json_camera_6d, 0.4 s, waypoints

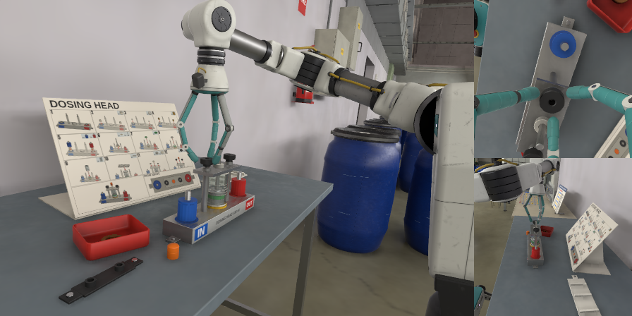R -69 -2 727, -6 97 24, -74 -20 64, 39, tips 0 -26 200, 22 13 200, -22 13 199. Base. Camera 308, 9 -98 -19
{"arm": {"position": [-0.069, -0.002, 0.727], "rotation": [-0.669, 0.136, -0.731, -0.741, -0.205, 0.640], "gripper": 0.039, "thumb": [0.000, -0.026, 0.200], "index": [0.022, 0.013, 0.200], "middle": [-0.022, 0.013, 0.199]}, "base": [0.000, 0.000, 0.000]}

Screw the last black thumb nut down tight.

{"arm": {"position": [-0.069, 0.002, 0.728], "rotation": [0.186, 0.244, -0.952, -0.981, -0.016, -0.196], "gripper": 0.039, "thumb": [0.000, -0.026, 0.200], "index": [0.022, 0.013, 0.200], "middle": [-0.022, 0.014, 0.199]}, "base": [0.000, 0.000, 0.000]}
